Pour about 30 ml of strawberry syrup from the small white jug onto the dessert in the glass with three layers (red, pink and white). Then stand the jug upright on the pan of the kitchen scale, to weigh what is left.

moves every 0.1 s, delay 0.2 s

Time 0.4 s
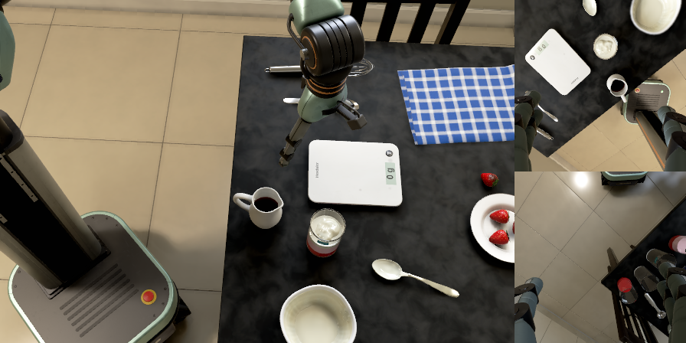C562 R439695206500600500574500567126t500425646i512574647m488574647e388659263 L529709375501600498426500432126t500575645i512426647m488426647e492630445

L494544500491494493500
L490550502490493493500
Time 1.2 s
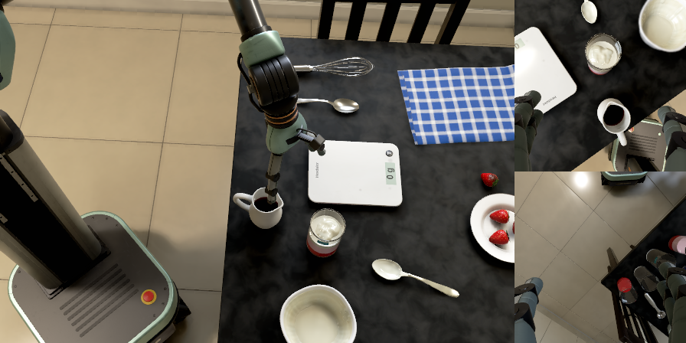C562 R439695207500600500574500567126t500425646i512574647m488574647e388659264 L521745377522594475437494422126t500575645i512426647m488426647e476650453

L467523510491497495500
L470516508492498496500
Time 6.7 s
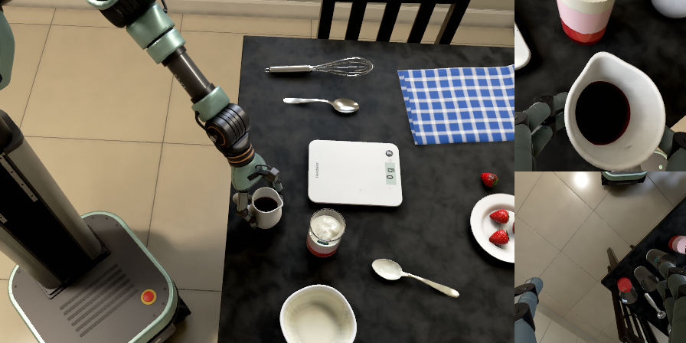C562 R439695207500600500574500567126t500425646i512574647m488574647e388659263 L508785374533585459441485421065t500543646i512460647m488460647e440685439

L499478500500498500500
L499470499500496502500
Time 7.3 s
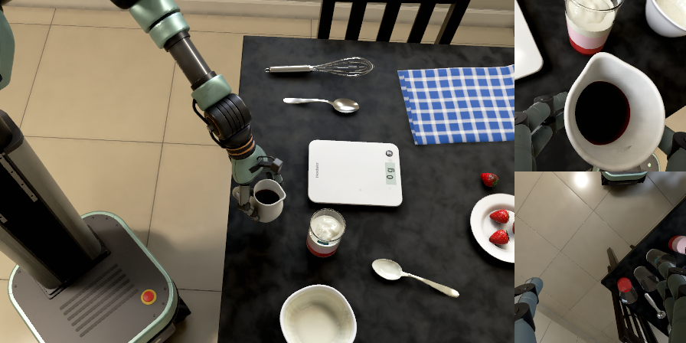C562 R439695207500600500574500567126t500425646i512574647m488574647e388659263 L509770372531588465454482413065t500542646i512460647m488460647e445679446

L514482476500479518500
L514485477499479518500
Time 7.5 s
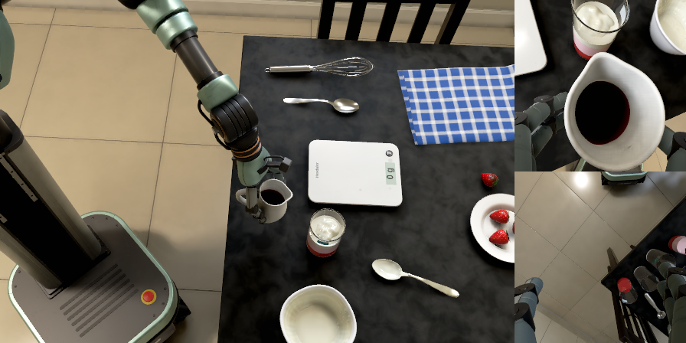C562 R439695207500600500574500567126t500425646i512574647m488574647e388659263 L511766368526592470470479407065t500542646i512460647m488460647e449681442

L514486477497479517500
L513486477495479517500
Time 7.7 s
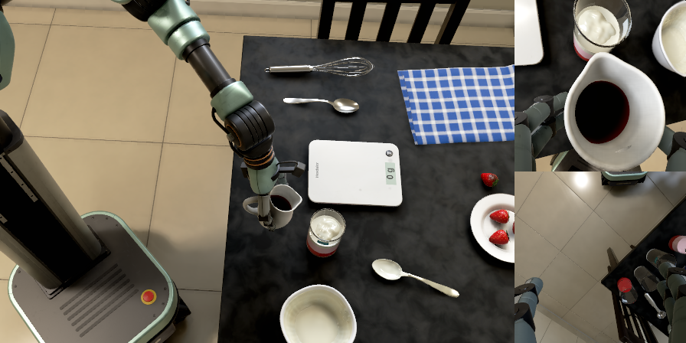C562 R439695206500600500574500567126t500425646i512574647m488574647e388659263 L514763363518595473487475404065t500542646i512460647m488460647e454683437

L513487478494479517500
L513487479493479516500
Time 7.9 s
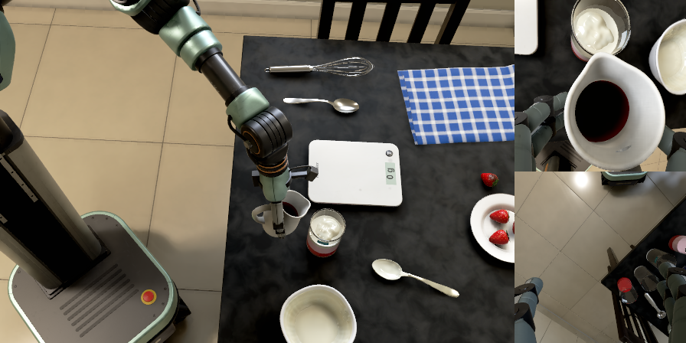C562 R439695206500600500574500567126t500425646i512574647m488574647e388659264 L517761358511596472505472404065t500542646i512460647m488460647e458685431

L513487479492480515500
L512488480492481514500
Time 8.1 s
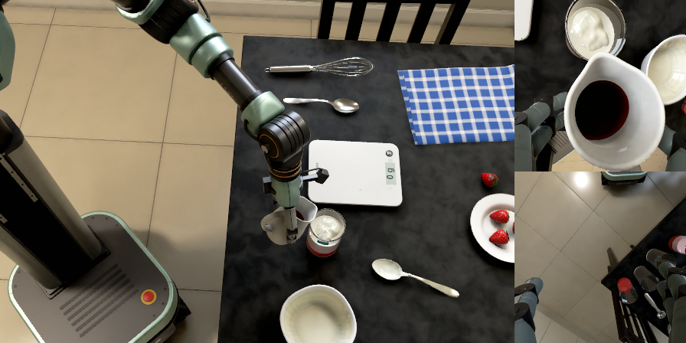C562 R439695207500600500574500567126t500425646i512574647m488574647e388659264 L520758354504595469523469408065t500542646i512460647m488460647e462685427

L510489483492483512500
L507491486493486509500
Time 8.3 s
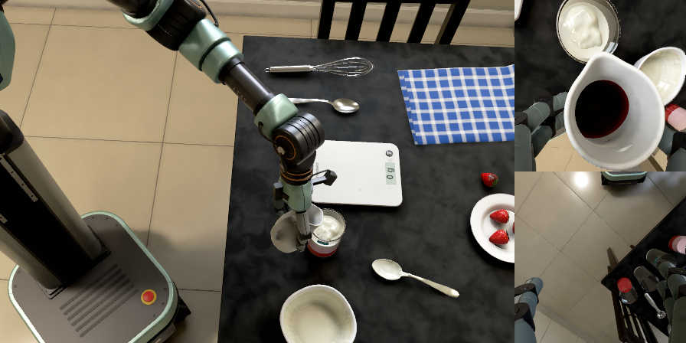C562 R439695207500600500574500567126t500425646i512574647m488574647e388659264 L523756349498593464539467414065t500542646i512460647m488460647e466685423

L505493491495490506500
L503494494496493504500
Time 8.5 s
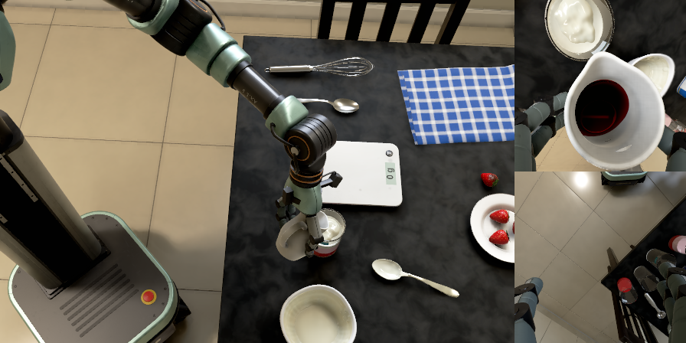C562 R439695206500600500574500567126t500425646i512574647m488574647e388659264 L524755347496591460548466419065t500542646i512460647m488460647e467685422

hold
hold
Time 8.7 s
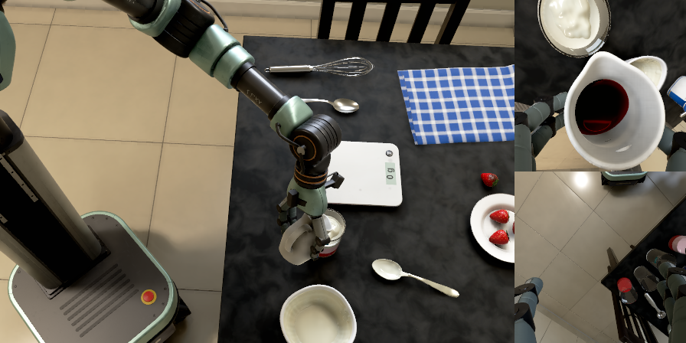C562 R439695207500600500574500567126t500425646i512574647m488574647e388659264 L526754345495590456555466424065t500542646i512460647m488460647e468685420

hold
L499500501498501501500
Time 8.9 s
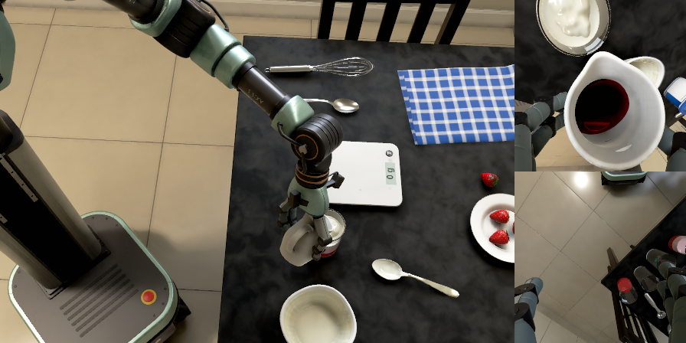C562 R439695207500600500574500567126t500425646i512574647m488574647e388659264 L526754344495589455556466425065t500542646i512460647m488460647e468685421

L499502502495501503500
L501506503493500507500
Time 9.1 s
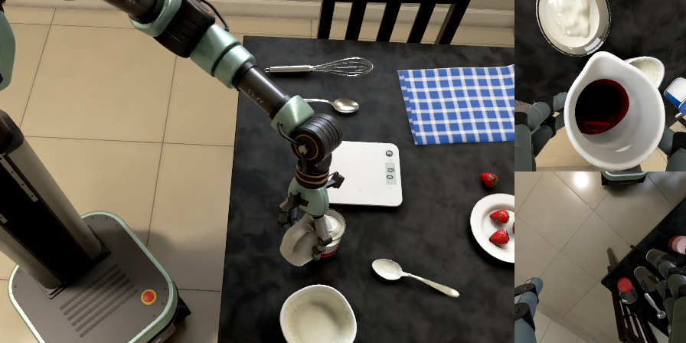C562 R439695207500600500574500567126t500425646i512574647m488574647e388659264 L526754344495589455556465425065t500542646i512460647m488460647e468685421

L502509504491500509500
L502511504490500510500
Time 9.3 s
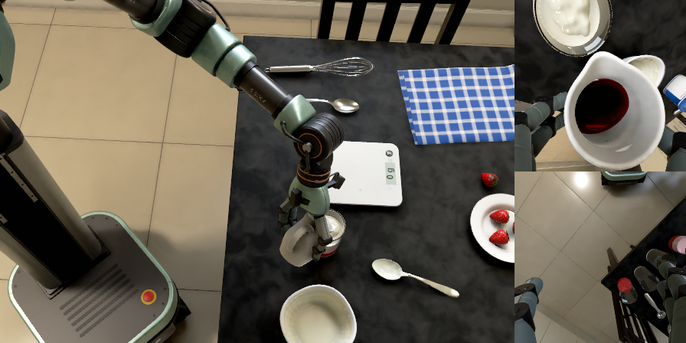C562 R439695207500600500574500567126t500425646i512574647m488574647e388659264 L526756345490586450557464426065t500542646i512460647m488460647e470684420

L502510504490500510500
L501505503490500511500
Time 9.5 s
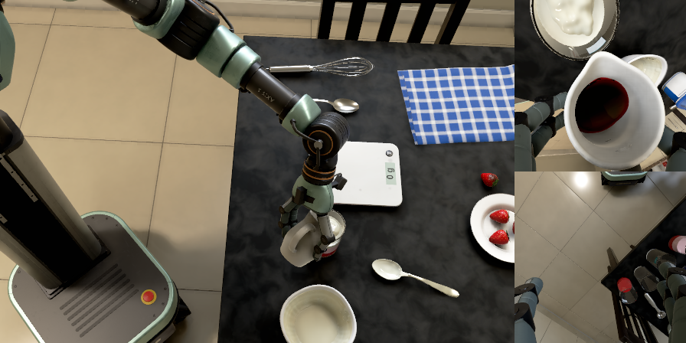C562 R439695207500600500574500567126t500425646i512574647m488574647e388659264 L527758345484582444560463429065t500542646i512460647m488460647e471684417

L501498502490500510500
L500495502493500508500
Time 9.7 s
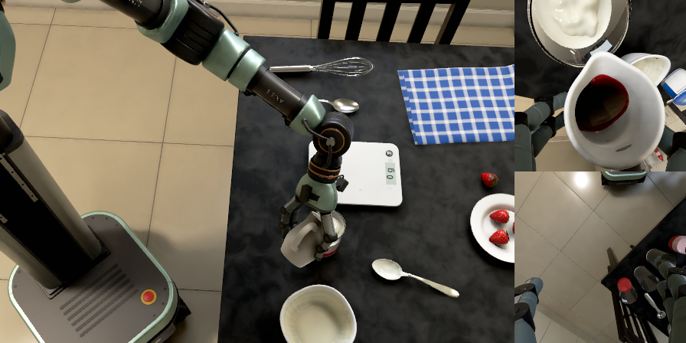C562 R439695207500600500574500567126t500425646i512574647m488574647e388659264 L527760346480578440562463431065t500542646i512460647m488460647e473684416

L500496502496500505500
L498497501498500502500
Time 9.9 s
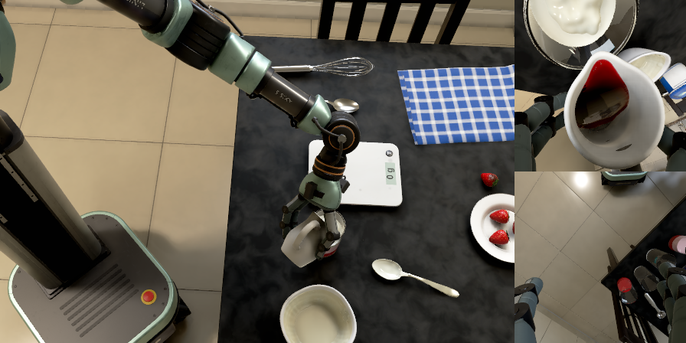C562 R439695207500600500574500567126t500425646i512574647m488574647e388659264 L528759346474571434565463434065t500542646i512460647m488460647e476682411

hold
hold
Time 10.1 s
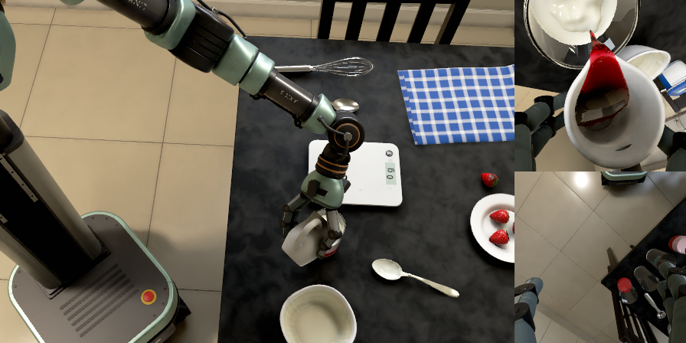C562 R439695207500600500574500567126t500425646i512574647m488574647e388659264 L528759346472569433566463435065t500542646i512460647m488460647e477682410

hold
L499498501
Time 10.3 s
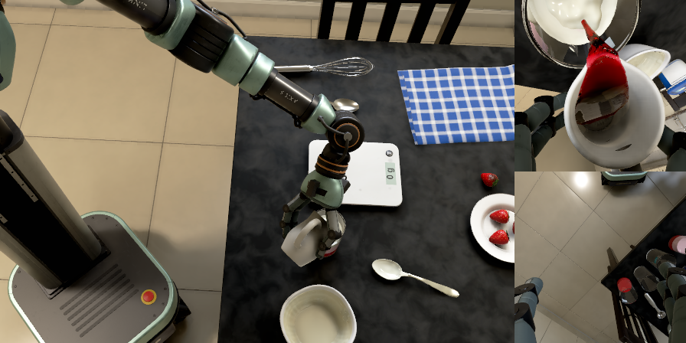C562 R439695207500600500574500567126t500425646i512574647m488574647e388659264 L527759346472569433566463435065t500542646i512460647m488460647e477682410

hold
hold
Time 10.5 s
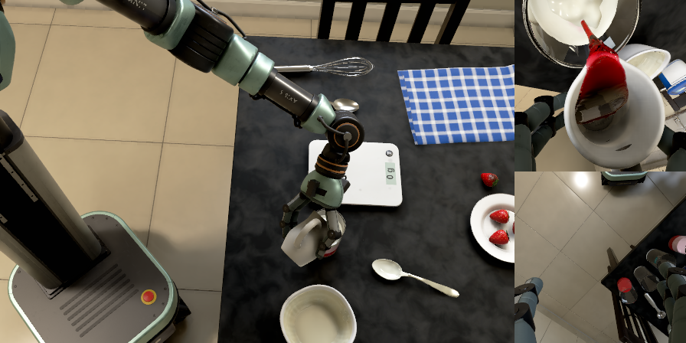C562 R439695207500600500574500567126t500425646i512574647m488574647e388659264 L528759346472569433566463435065t500542646i512460647m488460647e477682410

hold
hold
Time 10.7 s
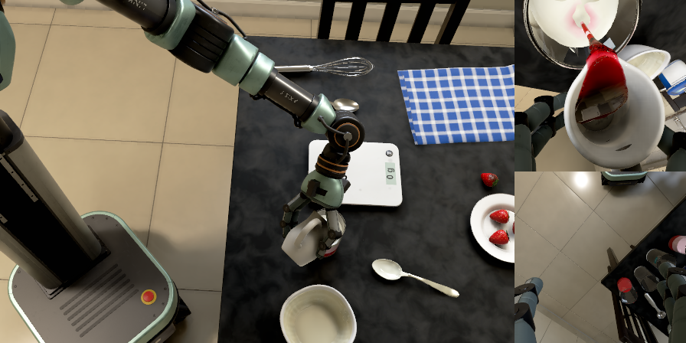C562 R439695207500600500574500567126t500425646i512574647m488574647e388659264 L528759346472569433566463435065t500542646i512460647m488460647e477682410

hold
hold
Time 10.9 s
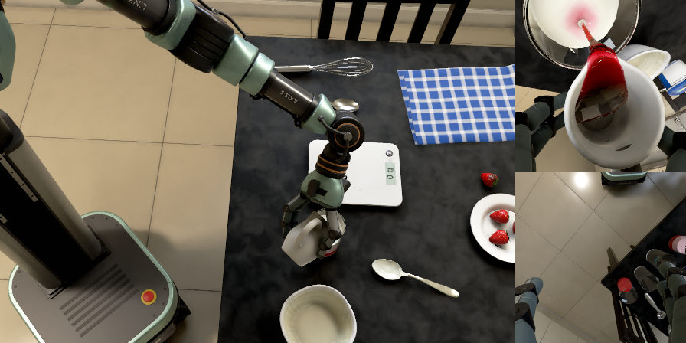C562 R439695207500600500574500567126t500425646i512574647m488574647e388659264 L528759346472569433566463435065t500542646i512460647m488460647e477682410

hold
hold
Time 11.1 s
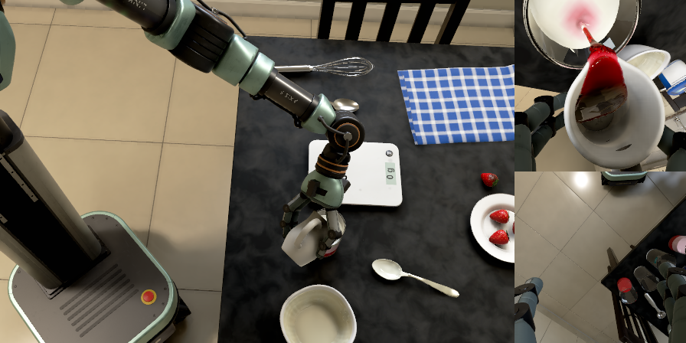C562 R439695207500600500574500567126t500425646i512574647m488574647e388659264 L528759346472569433566463435065t500542646i512460647m488460647e477682410

hold
hold
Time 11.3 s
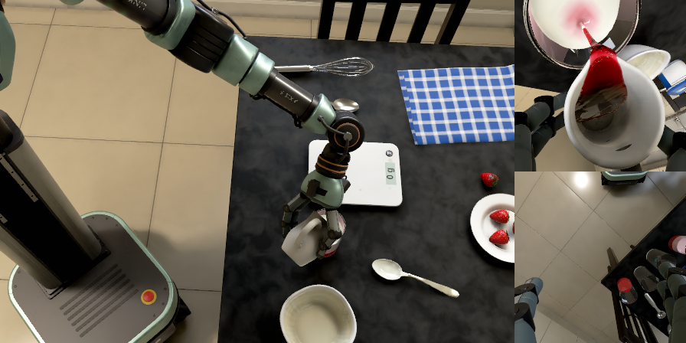C562 R439695207500600500574500567126t500425646i512574647m488574647e388659264 L528759346472569433566463435065t500542646i512460647m488460647e477682410

hold
hold
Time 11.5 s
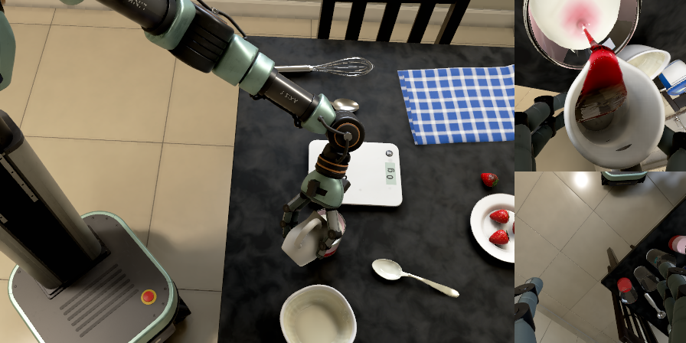C562 R439695207500600500574500567126t500425646i512574647m488574647e388659264 L528759346472569433566463435065t500542646i512460647m488460647e477682410

hold
hold
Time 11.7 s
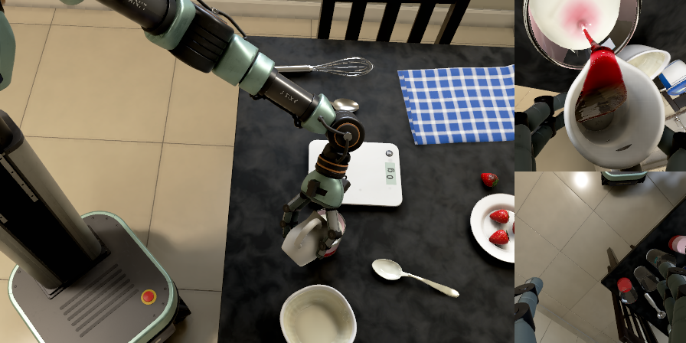C562 R439695207500600500574500567126t500425646i512574647m488574647e388659264 L528759346472569433566463435065t500542646i512460647m488460647e477682410

hold
hold
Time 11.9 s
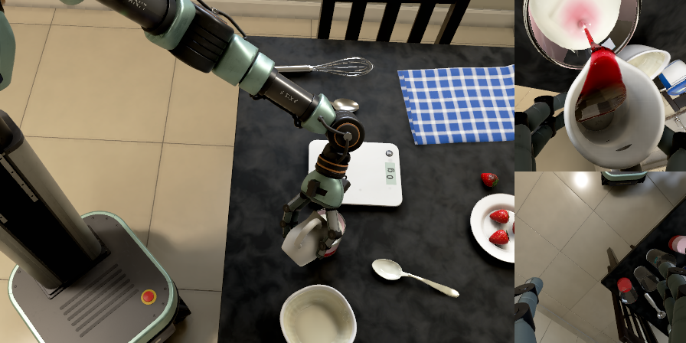C562 R439695207500600500574500567126t500425646i512574647m488574647e388659264 L528759346472569433566463435065t500542646i512460647m488460647e477682410

hold
hold
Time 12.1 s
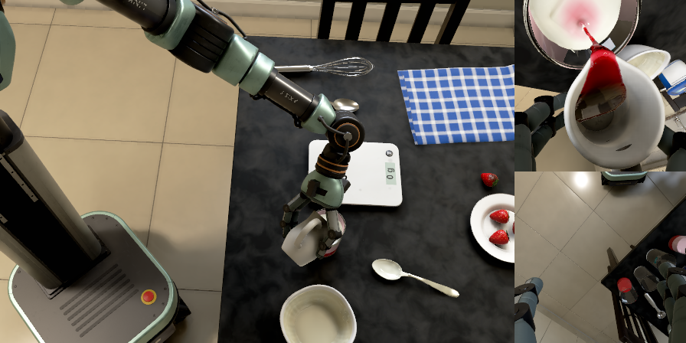C562 R439695207500600500574500567126t500425646i512574647m488574647e388659264 L528759346472569433566463435065t500542646i512460647m488460647e477682410

hold
hold
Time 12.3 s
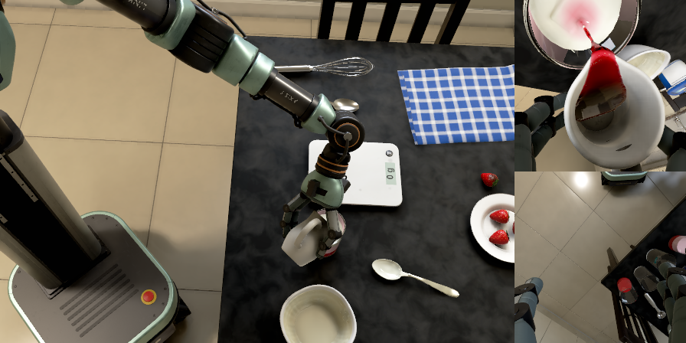C562 R439695207500600500574500567126t500425646i512574647m488574647e388659264 L528759346472569433566463435065t500542646i512460647m488460647e477682410

hold
L498498500501500499500
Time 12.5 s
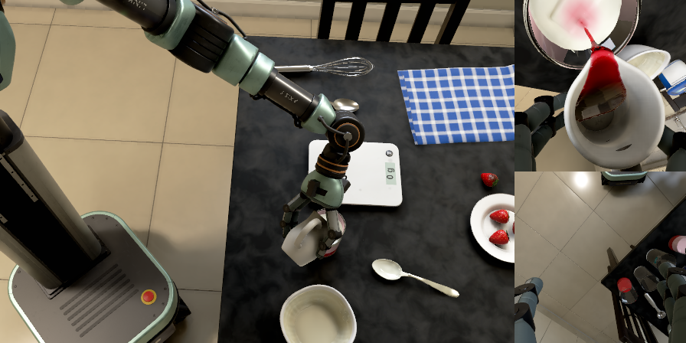C562 R439695207500600500574500567126t500425646i512574647m488574647e388659264 L528759346472569433566463435065t500542646i512460647m488460647e477682410

L497498500503500497500
L496499499506500493500
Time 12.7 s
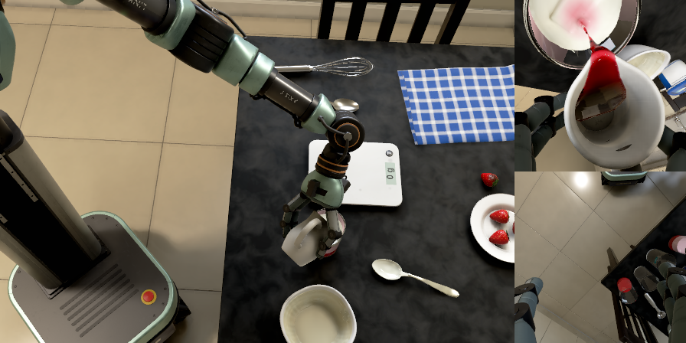C562 R439695207500600500574500567126t500425646i512574647m488574647e388659264 L528759346472569433566463434065t500542646i512460647m488460647e477682410

L496499498509500490500
L496494498510500489500
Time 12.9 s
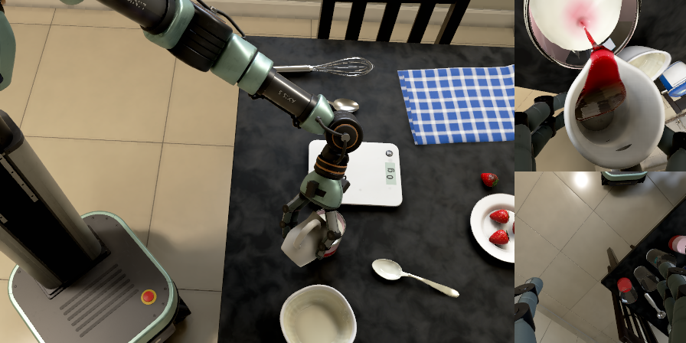C562 R439695207500600500574500567126t500425646i512574647m488574647e388659264 L527760346475573436564463433065t500542646i512460647m488460647e475683412

L496487497510500489500
L495484497509500490500
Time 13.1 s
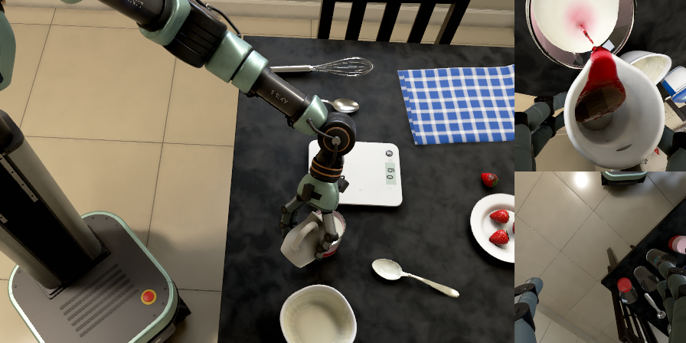C562 R439695207500600500574500567126t500425646i512574647m488574647e388659264 L527760346481579442561463430065t500542646i512460647m488460647e472684416

L495485497509500490500
L496489498508500491500
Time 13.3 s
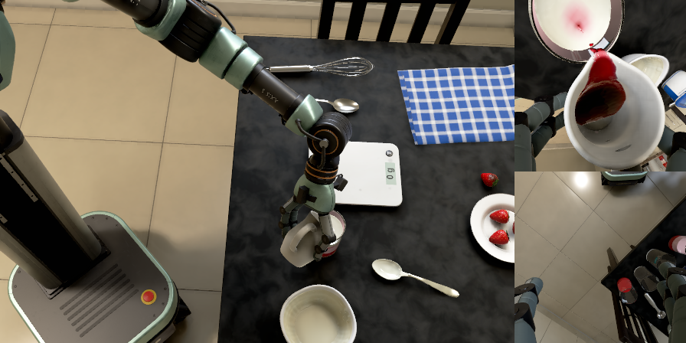C562 R439695207500600500574500567126t500425646i512574647m488574647e388659264 L526757345487584447559464428065t500542646i512460647m488460647e470684419

L497492498506500493500
L497495500
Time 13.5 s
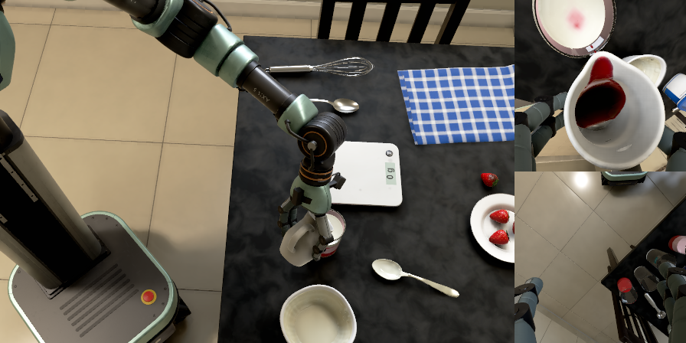C562 R439695207500600500574500567126t500425646i512574647m488574647e388659264 L526755345493588453556464425065t500542646i512460647m488460647e469684420

L498496500
hold
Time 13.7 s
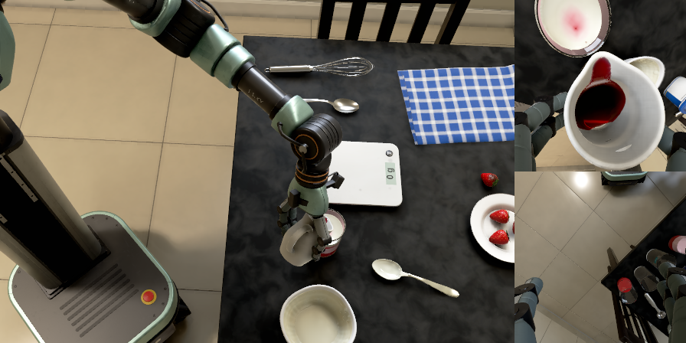C562 R439695207500600500574500567126t500425646i512574647m488574647e388659264 L526754344496589455555465425065t500542646i512460647m488460647e468685421

hold
hold
